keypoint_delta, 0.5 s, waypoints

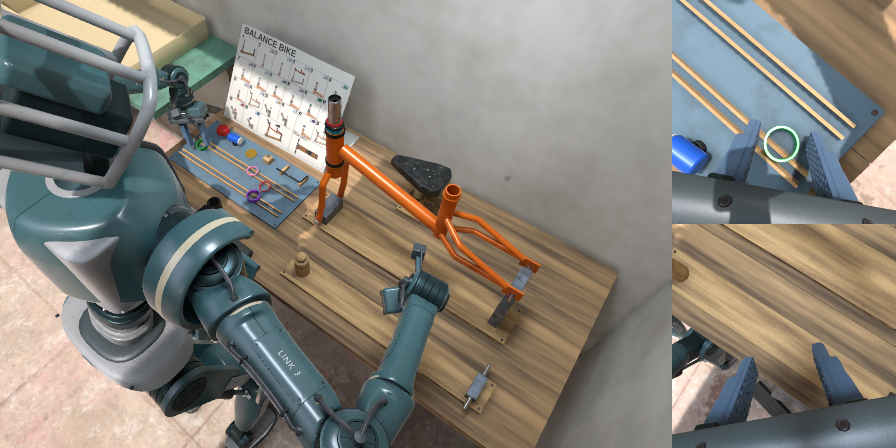R 140 907 436, -5 93 36, 99 0 14, 54. L -421 1061 1049, 15 95 -28, -97 20 16, 45. Base. Camera 1106, 0 82 57, 100 0 0

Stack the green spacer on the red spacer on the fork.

R500500500 L504512503501500501501501501 B500500500
